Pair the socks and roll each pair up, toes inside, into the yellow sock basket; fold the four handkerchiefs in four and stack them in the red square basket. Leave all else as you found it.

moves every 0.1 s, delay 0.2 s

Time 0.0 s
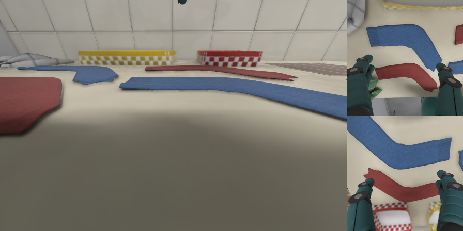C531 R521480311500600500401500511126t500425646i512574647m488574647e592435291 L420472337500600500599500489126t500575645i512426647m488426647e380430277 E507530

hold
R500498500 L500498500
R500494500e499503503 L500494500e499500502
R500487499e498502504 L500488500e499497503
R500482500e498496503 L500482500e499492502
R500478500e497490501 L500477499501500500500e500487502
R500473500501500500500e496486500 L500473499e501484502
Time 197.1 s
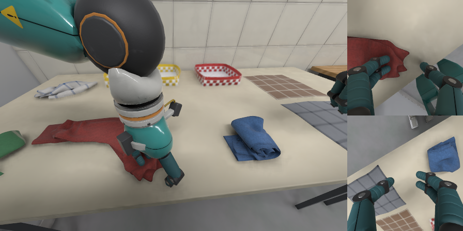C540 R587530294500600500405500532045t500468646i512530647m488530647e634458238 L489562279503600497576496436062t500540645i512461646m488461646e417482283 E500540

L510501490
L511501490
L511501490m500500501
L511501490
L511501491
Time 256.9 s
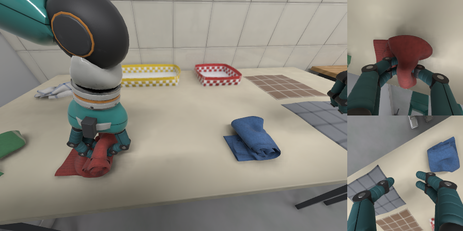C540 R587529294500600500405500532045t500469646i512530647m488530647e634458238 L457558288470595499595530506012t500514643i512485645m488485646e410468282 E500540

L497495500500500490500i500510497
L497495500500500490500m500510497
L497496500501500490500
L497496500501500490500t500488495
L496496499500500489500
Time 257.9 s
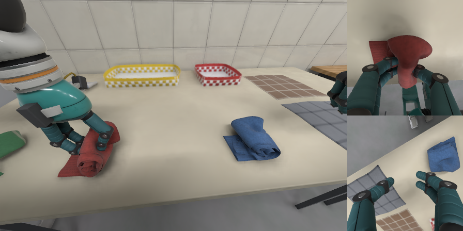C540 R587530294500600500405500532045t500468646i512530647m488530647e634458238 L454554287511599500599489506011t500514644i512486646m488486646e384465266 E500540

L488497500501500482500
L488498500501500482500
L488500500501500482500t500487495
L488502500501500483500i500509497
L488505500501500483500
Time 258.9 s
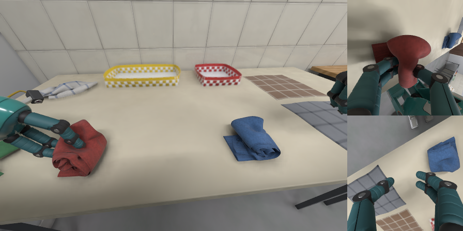C540 R587530294500600500405500532045t500468646i512530647m488530647e634458238 L443554287568573503573432504011t500514645i512487646m488487646e365469237 E500540

L491507499501500485500
L493506500501500491500
L500499499500500500500
hold
hold
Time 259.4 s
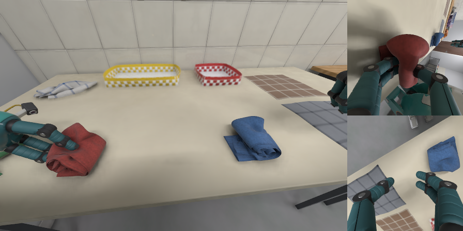C540 R588527289500600500406500533045t500468646i512530647m488530647e635455233 L440554283582558503558418503010t500514645i512487646m488487646e364475230 E500540

hold
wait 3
E507498
E529488
E561474
E595459
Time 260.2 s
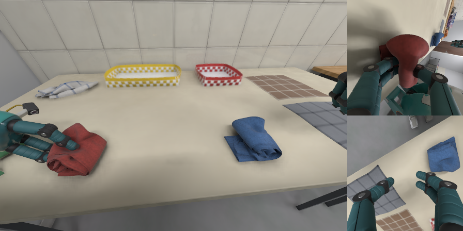C540 R587530294500600500405500532045t500468646i512530647m488530647e634458237 L439557287582558503558418504010t500514645i512487646m488487646e364478233 E501540

E619448
E627444
E617449
E591460
E555476
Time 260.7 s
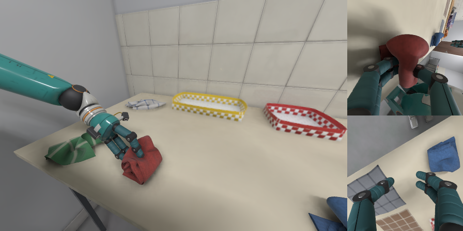C527 R613532248500600500431500573045t500468646i512530647m488530647e628460176 L478559311574558465553418476010t500514645i512487646m488487646e387480298 E531526

hold
hold
hold
hold
hold
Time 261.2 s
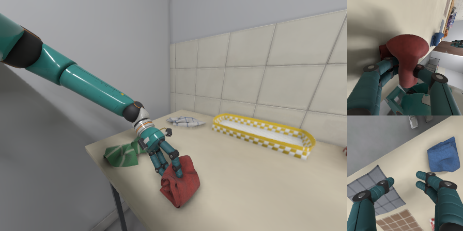C520 R608539211500600500458500591045t500468646i512530647m488530647e600467137 L501566312559558444543418461010t500514645i512487646m488487646e410487329 E546520

hold
L499501500504500503500
L498503501508500507500
L497504502509500509500
L497504502509500509500
L497502502508500508500t500488495i500508497m500508497
L498500503506500506500
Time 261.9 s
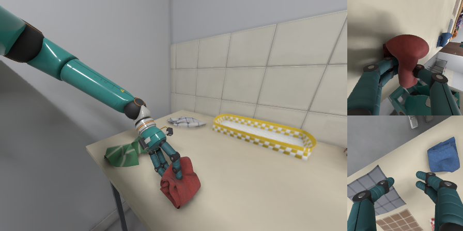C520 R608539210500600500458500591045t500468646i512530647m488530647e600467137 L500568313554567449549426454010t500514645i512487646m488487646e411483331 E546520

L498500502505500505500t500493497i500505498m500505498
L498499502505501505500t500500499i500499500m500499500
L498499502505501506500t500507500i500493500m500493500
L498500502505500506500i500495500m500495500
L498500502506500506500t500509501i500492501m500492500
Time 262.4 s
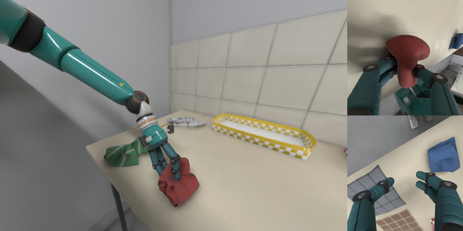C520 R608539210500600500458500591045t500468646i512530647m488530647e600467137 L499568314545578457557438446013t500515645i512486646m488485646e414478332 E546520

L498499502507500507500t500507500i500494500
L498499502507500508500t500508500i500495500m500495500
L497500502507500508500t500507500i500496500m500497500
L497500502507500508500t500503500m500497500
L498499502507500507500t500502500i500496500m500496500
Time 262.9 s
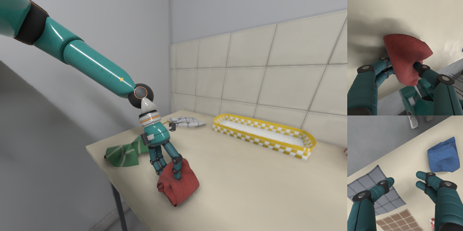C520 R608539210500600500458500591045t500468646i512530647m488530647e600467137 L498568316535588467563452440034t500526645i512476647m488476647e417473333 E546520

L499499501506500507500
L499500501505500506500
L499500501503500503500
hold
Lt500499500
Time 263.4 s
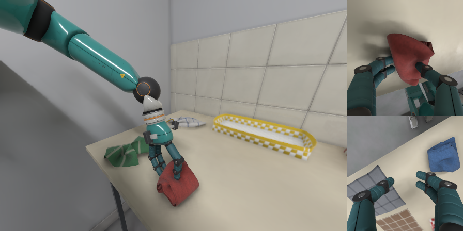C520 R608539210500600500458500591045t500468646i512530647m488530647e600467137 L496568317524595477569467435042t500531645i512472647m488471647e421472334 E546520

hold
L500500500501500501500t500503500i500496500m500496500
L501494499503500503500t500504500
L502486498505500505500m500497500
L503479497507500507500t500506500i500495500m500495500
L503476497508501509500t500503500i500497500m500497500e516487503
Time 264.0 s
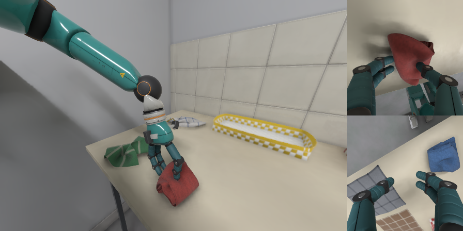C520 R608539210500600500458500591045t500468646i512530647m488530647e600467137 L496567317521596480570471434047t500532645i512469647m488469647e421471335 E546520

L504474497509501510500t500507500i500493500m500493500
L503475497510500510500t500503500i500497500m500497500
L503477497509499509500t500507500i500492500m500492500
L502482498507500508500
L501489499504500505500
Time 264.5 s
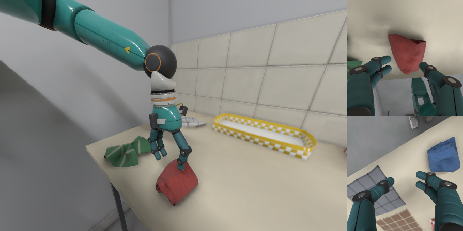C520 R608539210500600500458500591045t500468646i512530647m488530647e600467137 L497554316506600495572492431060t500539645i512463647m488463647e429465336 E546520

Lt500502500
hold
L500500500
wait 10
E498501
E483506
E455516
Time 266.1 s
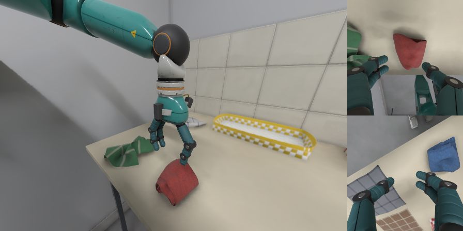C520 R608539210500600500458500591045t500468646i512530647m488530647e600467137 L498549316499600502573502431070t500544645i512457647m488457647e433463337 E546520

E421528
E394537
E382541
E390539
E416530
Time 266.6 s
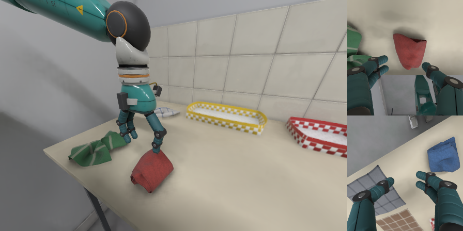C525 R611537232500600500440500580045t500468646i512530647m488530647e618465158 L481547312498600501585502448070t500544645i512457647m488457647e413461319 E530525

hold
hold
hold
hold
hold
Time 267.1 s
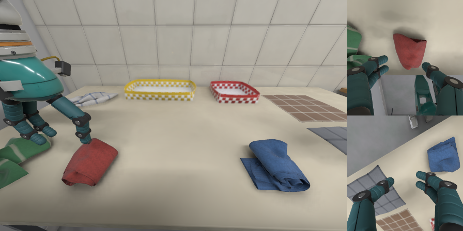C534 R597531284500600500410500543045t500468646i512530647m488530647e638459223 L445542293498600500600502494070t500544645i512457647m488457647e382455268 E506534

hold
hold
R491505502500497501500t500498500i500502500m500502500
R481510504501495502500t500496500i500504500m500504500
R477513506501494502500t500495500i500505500m500505500
R478513506501493502500t500497500
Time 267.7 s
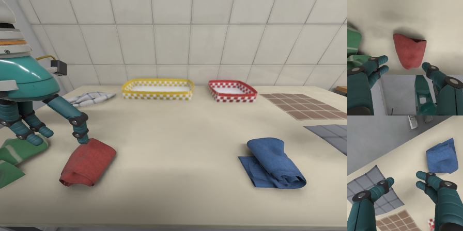C534 R594533286499600500408499539046t500468646i512531647m488531647e638460225 L444541293498600501600502495070t500544645i512457647m488457647e381455267 E506534

R478513505501493503500t500496500i500504500m500504500
R477513505500494503500t500496500i500504500m500504500
R478512505500494502500t500495500i500505500m500505500
R478512506501493502500
R478513506501493503500t500495500i500505500m500505500
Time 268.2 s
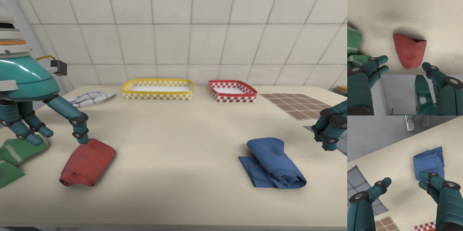C534 R581539289495600501404494528058t500462646i512537647m488537647e635467233 L444541293498600500600502495070t500544645i512457647m488457647e381455267 E506534

R478513505501494503500
R480513504501494503500t500495500i500505500m500505500
R483513504501494502500
R488514503501496503500
R494514502501499504500t500498500i500502500m500502500
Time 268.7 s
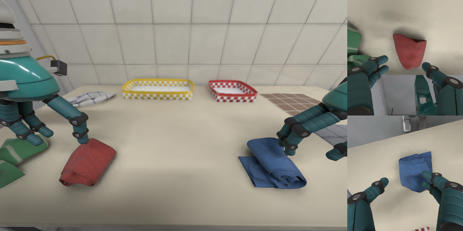C534 R570546291490599501402490516071t500455646i512543647m488543647e631475241 L444541293498600500600502495070t500544645i512457647m488457647e381455267 E506534

R498515500501500504500
R500515499501500504500
R501515500500500504500
R502515500500500504500m500501500
R501515499501500504500
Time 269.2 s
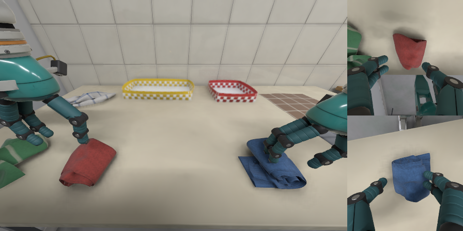C534 R567554292483599502402483513075t500453646i512545647m488545647e630480241 L444541293498600500600502495070t500544645i512457647m488457647e381455267 E506534

R501514499501500504500
R501508500
R501503500
hold
hold
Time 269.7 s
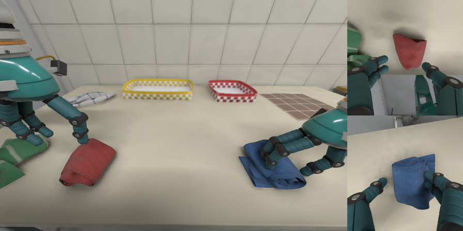C534 R568560292477597503404477513076t500453646i512546647m488547647e631484238 L444541293498600500600502495070t500544645i512457647m488457647e381455267 E506534

Ri500501499
R499500500500500501500t500501500i500500499m500499500
R498500500500500502500t500506500i500496500m500496500
R498500500501500503500t500504500i500495500m500495500
R498501501501500503500t500504500i500495500m500495500
R498501500500500503500t500503500m500497500
R497500500500500503500t500501500
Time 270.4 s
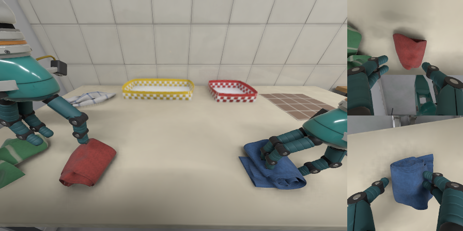C534 R567560292474596504404474513069t500457646i512543646m488544647e632484237 L444541293498600500600502495070t500544645i512457647m488457647e381455267 E506534

R497500500501500503500t500505500i500495500m500495500
R497500501501500504500
R497500501500500504500t500505500i500495500m500495500
R498501501500500503500t500505500i500495500m500495500
R497501500501500503500t500505500i500495500m500495500
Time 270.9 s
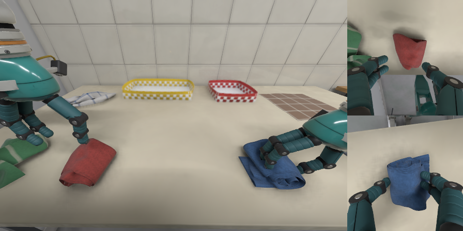C534 R566560292468595504406468513060t500462646i512538646m488539647e632484236 L444541293498600500600502495070t500544645i512457647m488457647e381455267 E506534

R497500500501500504500t500505500i500495500m500495500e501498498
R497500500500500504500t500505500i500495500m500495500
R497500500500500503500t500505500i500495500m500495500
R497501500500500503500t500505500i500495500m500495500
R497500501501500504500t500505500i500495500m500495500
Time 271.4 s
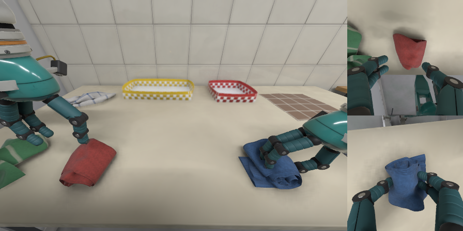C534 R564560292462592505408462512047t500468646i512532646m488533647e632484235 L444542293498600501600502495070t500544645i512457647m488457647e381455267 E506534

R497501501501500503500i500495500m500495500
R499501500i500499500m500498500
Rt500508498i500494499m500494499
Rt500514496i500490498m500490498
Rt500516495i500488497m500487497
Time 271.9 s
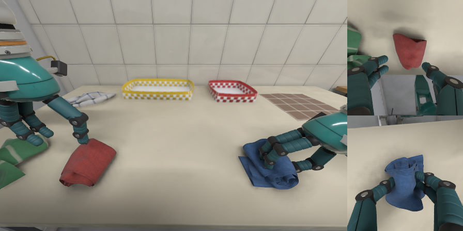C534 R563560293458591506410458512037t500473646i512527647m488528647e633485234 L444542293498600500600502495070t500544645i512457647m488457647e381455267 E506534

Rt500513496i500489497m500489497
Rt500510497i500491498m500490498
Rt500509497i500491498m500491498
Rm500491498
Rt500509497i500491498
Rm500491498
Rt500510497
Ri500491497m500490497
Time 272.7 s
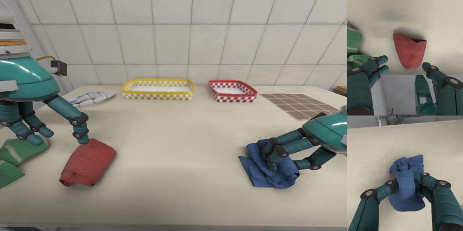C534 R563560293458591506410458512015t500486643i512518646m488518646e633485234 L444542293498600500600502495070t500544645i512457647m488457647e381455267 E506534

R499498500499500497500i500490497
R498496500499500493500t500511496
R497495501499500491500m500490497
R497495501499500490500i500490497m500490497
R498495501499500490500
R498495501498500490500m500490497
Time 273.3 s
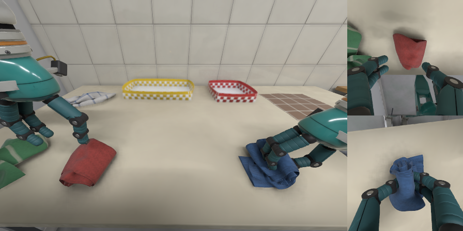C534 R562559293467594505406467512014t500486644i512518646m488518646e631484237 L444542293498600500600502495070t500544645i512457647m488457647e381455267 E506534

R497495501498500490500t500512495i500490497
R497495501499500490500m500490497
R497495500499500490500
R497495501498500490500i500490497
R496496501498500491500
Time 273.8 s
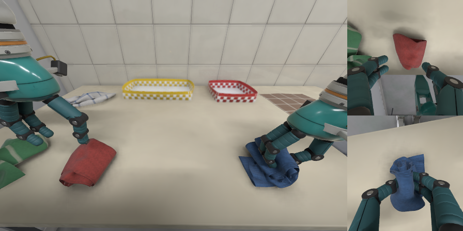C534 R561557293485599502402485513014t500486644i512517646m488517646e627484245 L444542293498600500600502495070t500544645i512457647m488457647e381455267 E506534

R496496501498500490500
R494495500498500488500
R491495501498500485500t500513495m500490497
R489496502498500483500
R489496502497500482500
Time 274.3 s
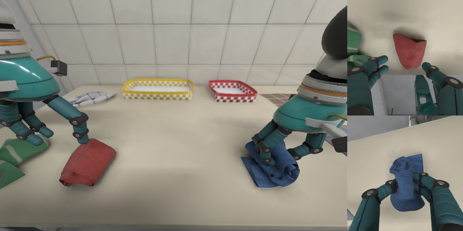C534 R559554293505600499401505513014t500486644i512516646m488516646e621483254 L444542293498600500600502495070t500544645i512457647m488457647e381455267 E506534

R488496502497500482500i500490497
R488497502498500482500e462495529
R488498502498500482500t500514494e460489528
R488498502497500483500e459487526
R488501501497500484500e458490522
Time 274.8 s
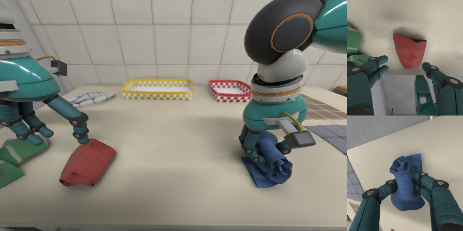C534 R554552294537593495408538513013t500485645i512515646m488515646e603484269 L444542293498600500600502495070t500544645i512457647m488457647e381455267 E506534

R489503501498500484500m500490497e458493518
R489505502498500485500e457494515
R489507501498500485500e455497513
R489507501498499485500i500490497e455499510
R488507501498499485500e454502506
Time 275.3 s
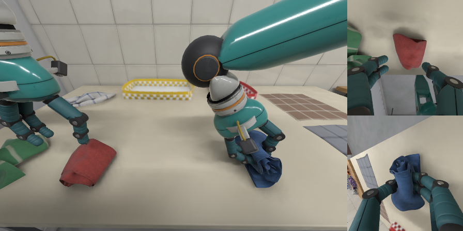C534 R549554294563577491423563511013t500485645i512515646m488515646e580479280 L444542293498600500600502495070t500544645i512457647m488457647e382455267 E506534

R489507502498500485500e454504502
R490507502498500486500e455506499
R492506501498500490500e467504498
R494504501e481501499
R496504500e490498499
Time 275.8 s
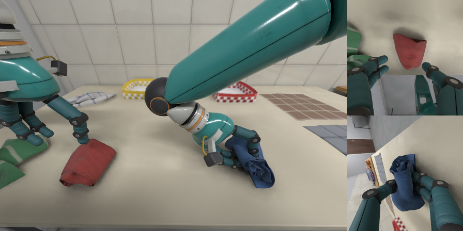C534 R544557295581557489443582508012t500485645i512515645m488515646e556480282 L444542293498600500600502495070t500544645i512457647m488457647e381455267 E506534

R497504500e493498499
Re496498500
hold
hold
hold
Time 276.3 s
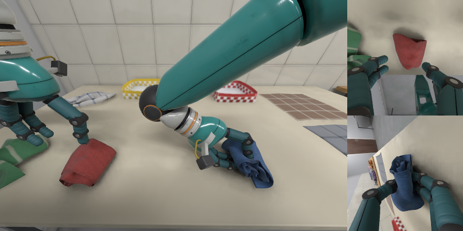C534 R542558295582556489445583507012t500485645i512515645m488515646e549480282 L444542293498600500600502495070t500544645i512457647m488457647e381455267 E506534

hold
L502504500t500503500i500497500m500497500
L503507500500499500500t500504500i500496500m500496500
L503509500499498499500t500505500i500495500m500495500
L504508500499498499500
L504508500500498500500t500504500i500496500m500496500
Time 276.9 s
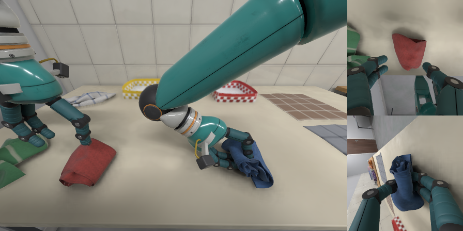C534 R542558295582556489445583507012t500485645i512515645m488515646e549480282 L445543293498600500600502496074t500546645i512455647m488455647e382456268 E506534

L503508500500498500500t500503500i500496500
L503508500500498499500t500505500i500495500m500495500
L503508500500498499500t500503500i500497500m500497500
L503508500500498500500t500505500i500495500m500495500
L503509500500498500500t500503500i500497500m500497500
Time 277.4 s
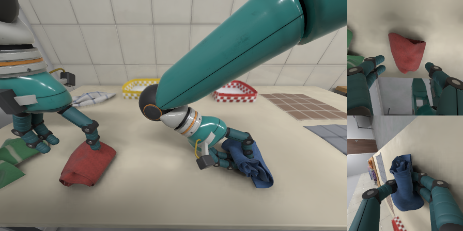C534 R542558295582556489445583507012t500485645i512515645m488515646e549480282 L446547293499600500600501500086t500552645i512449647m488450647e383459269 E506534

L503509500500498499500t500505500i500495500m500495500
L503510500t500503500i500497500m500497500
L502512500500499500500t500504500i500496500m500496500
L501514500
L501515501t500503500i500497500m500497500e504506504
